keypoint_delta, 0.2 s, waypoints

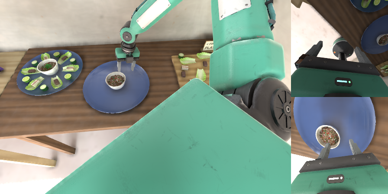R -107 528 512, -20 98 -7, 92 21 34, 64. L -512 294 224, 0 100 0, 76 0 64, 110. Head -40 58. Camera 644, 0 85 53, 100 0 0

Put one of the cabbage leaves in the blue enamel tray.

R501498502501501501501501501 L500500500
